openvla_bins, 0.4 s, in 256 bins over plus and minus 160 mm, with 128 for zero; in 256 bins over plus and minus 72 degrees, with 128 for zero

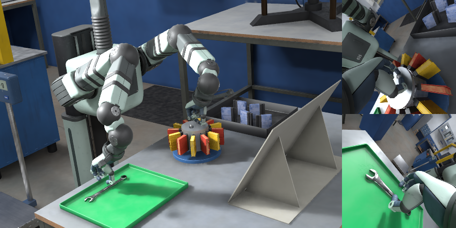R -206 214 1561, 11 92 37, -76 -16 63, 15, tips 14 20 91, 14 59 91, 6 37 62, -8 34 55. L 96 36 1735, 9 92 37, 50 28 -82, 4, tips 14 -29 90, 15 -52 91, 6 -37 53, -9 -36 46. Base. Camera 784, -9 -92 -37

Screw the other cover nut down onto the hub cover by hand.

128 128 128 128 128 128 47 128 128 128 128 128 128 128 128 128 128 128 128 129 127 129 121 54 98 35 128 132 128 127 123 128 128 128 128 128 128 128 128 128 128
